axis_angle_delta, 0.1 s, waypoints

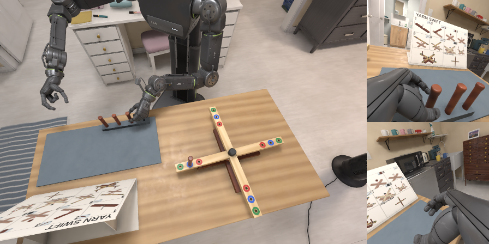R 672 -213 172, 35 74 -58, 91 -43 0, 44, tips 12 11 104, 20 68 105, 5 68 105, -8 34 55, -17 33 50. L 553 34 81, 51 -65 -56, -79 -62 0, 18, tips 13 -18 105, 13 -61 106, 6 -37 62, -8 -34 55, -18 -33 50. Base. Camera 807 435 767, -44 -21 -88, -45 89 1

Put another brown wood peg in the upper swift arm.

right position: 0.0 0.0 0.0; gripper: 4.4; thumb: 0.0 0.1 0.0; index: 0.0 0.0 0.0; middle: 0.0 0.0 0.0; ring: 0.0 0.0 -0.1; little: 0.0 0.0 0.0
left rotation: -0.28 0.05 0.96 0.6; gripper: 1.4; thumb: 0.0 -0.4 0.0; index: 0.0 0.4 0.0; middle: 0.0 0.0 -0.1; ring: 0.0 0.0 -0.1; little: 0.0 0.0 0.0
base: 0.0 0.0 0.0
